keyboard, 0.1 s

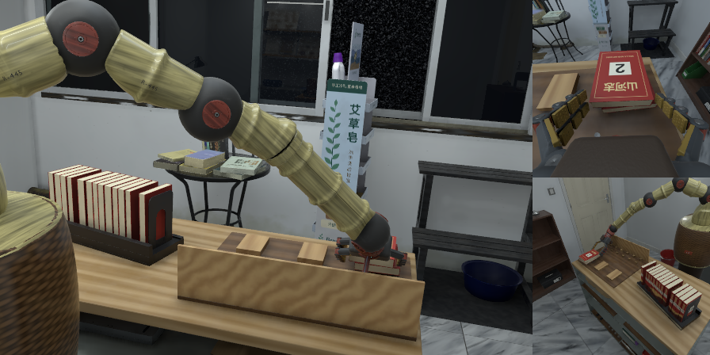R 296 528 1155, 24 57 79, 96 0 -28, 127. Base. Camera 588, 1 27 96, 100 -5 0

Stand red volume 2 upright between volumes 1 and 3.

> x40
